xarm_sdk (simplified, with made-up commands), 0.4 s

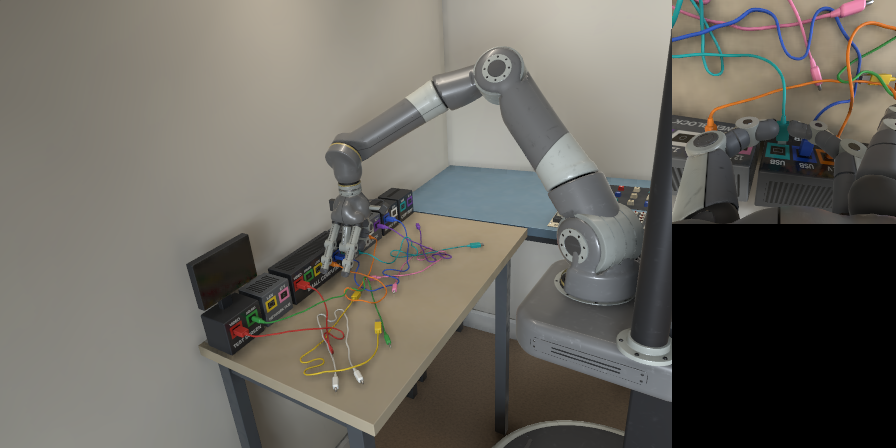R 631 49 50, 0 1 -100, -19 98 1, 10, tips 0 -18 157, 30 127 155, 0 15 160, -30 126 156. Base. Camera -143 940 653, 63 -67 -40, -76 -64 -13
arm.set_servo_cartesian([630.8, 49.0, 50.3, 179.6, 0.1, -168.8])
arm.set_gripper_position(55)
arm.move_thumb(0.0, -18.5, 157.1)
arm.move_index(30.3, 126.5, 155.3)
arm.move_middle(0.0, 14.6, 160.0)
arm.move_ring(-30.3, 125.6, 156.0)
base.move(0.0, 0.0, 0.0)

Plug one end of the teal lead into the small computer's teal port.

arm.set_servo_cartesian([645.5, 44.5, 50.1, 180.5, -0.3, -167.1])
arm.set_gripper_position(0)
arm.move_thumb(0.0, 1.3, 144.8)
arm.move_index(30.3, 126.1, 155.5)
arm.move_middle(0.0, -16.4, 137.5)
arm.move_ring(-30.3, 125.9, 155.7)
base.move(0.2, 0.0, 0.0)
